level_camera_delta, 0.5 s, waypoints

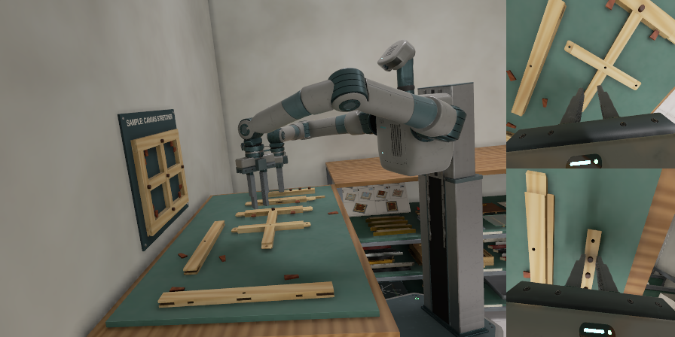R 88 424 1756, 0 100 0, 12 0 99, 26. L -16 340 1224, 0 100 0, 86 0 52, 33. Base. Camera 1314, -2 17 98, 99 12 0

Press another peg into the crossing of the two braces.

R500500500500500499474 L500500500500500500500
